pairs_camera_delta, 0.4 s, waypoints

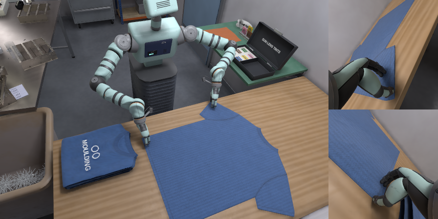R -103 169 1139, -3 66 75, 35 71 -61, 36, tips 13 15 104, 18 64 106, 4 64 105. L 314 -40 1336, -3 66 75, 0 -75 66, 39, tips 12 -13 104, 18 -65 106, 4 -65 105. Base. Camera 985, 3 -66 -75

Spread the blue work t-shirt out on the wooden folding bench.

R: position x=+0 y=+2 z=+3 rotation rx=+0.4 ry=+0.0 rz=+0.1 grip=-14 thumb thumb_x=+0 thumb_y=+7 thumb_z=+1 index index_x=+0 index_y=-10 index_z=+0 middle middle_x=+0 middle_y=-9 middle_z=+0 | L: position x=+0 y=+2 z=+3 grip=-13 thumb thumb_x=+0 thumb_y=-7 thumb_z=+0 index index_x=+0 index_y=+8 index_z=-1 middle middle_x=+0 middle_y=+6 middle_z=+0
